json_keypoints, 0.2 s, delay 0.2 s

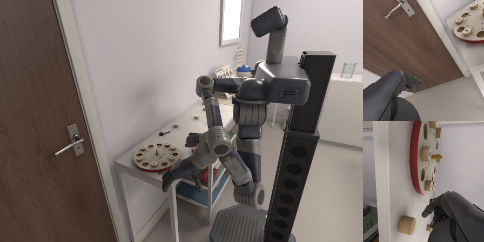R 369 37 845, 25 -73 -64, 95 32 0, 31, tips 15 15 124, 15 79 126, 6 43 74, -10 40 66, -21 40 59. L 251 426 930, 0 0 -100, -98 -20 0, 96, tips 15 12 123, 21 -106 124, 4 -106 125, -13 -107 122, -28 -104 102. Base. Camera 15 900 1430, 40 -81 -42, -90 -43 -4
{"right": {"points": [338.8, 124.6, 922.1, 344.4, 29.0, 845.4, 393.0, 45.6, 845.4], "thumb": [14.7, 14.9, 124.4], "index": [15.4, 79.1, 125.8], "middle": [6.3, 43.4, 74.4], "ring": [-9.7, 40.3, 66.2], "little": [-21.5, 39.5, 59.4]}, "left": {"points": [251.1, 426.1, 1050.2, 194.7, 414.7, 930.0, 308.3, 438.2, 930.4], "thumb": [15.1, 12.0, 123.1], "index": [21.1, -105.7, 124.2], "middle": [4.0, -106.2, 125.3], "ring": [-12.5, -106.9, 121.5], "little": [-28.1, -104.4, 102.2]}, "base": [0.0, 0.0, 0.000]}

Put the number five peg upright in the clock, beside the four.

{"right": {"points": [338.1, 124.2, 906.3, 347.5, 30.1, 829.4, 388.5, 44.1, 829.4], "thumb": [14.7, 20.9, 124.4], "index": [14.8, 74.0, 125.8], "middle": [6.2, 43.4, 74.2], "ring": [-10.2, 40.1, 66.1], "little": [-20.6, 38.9, 58.9]}, "left": {"points": [251.0, 426.1, 1050.2, 194.6, 414.8, 930.0, 308.2, 438.3, 930.4]}, "base": [0.0, -0.1, 0.000]}
